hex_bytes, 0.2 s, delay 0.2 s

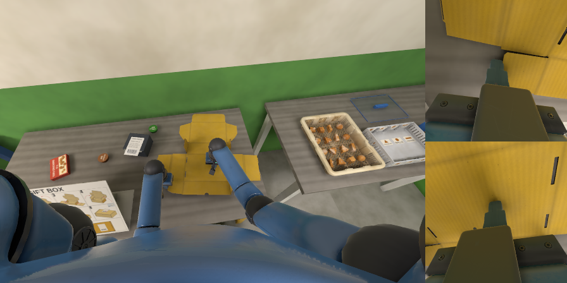R 7 873 381, -7 100 0, 100 7 -1, 0. L -237 865 271, -1 100 0, 100 1 -2, 0. Base. Camera 1668, 0 85 53, 100 0 0

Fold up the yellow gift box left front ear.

800800800800800800FFF7FF8C97606887FF7F4FEE800800800
